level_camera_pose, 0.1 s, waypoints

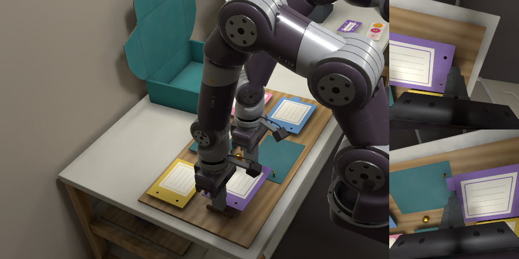R 49 810 843, 0 100 0, -54 0 -84, 0. L -37 809 713, -1 100 -1, -54 -1 -84, 0. Base. Camera 862, -7 63 77, 99 11 0
R512703461500600500446500416000 L491702428499600499446499416000 B500500500

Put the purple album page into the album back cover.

R522702472500600500445500416000 L502702441500600500445500416000 B501501499
